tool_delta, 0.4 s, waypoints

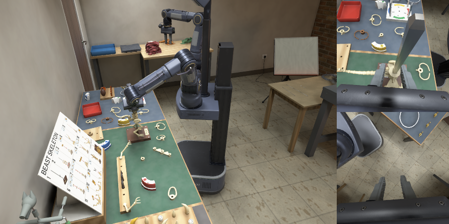R -21 455 1918, 0 100 0, -82 0 58, 34. L -236 653 1149, -15 75 65, 97 0 23, 33. Base. Camera 849, -2 51 86, 100 5 0

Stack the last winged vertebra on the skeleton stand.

R500500500500500500500 L495499505500500500515 B500500500
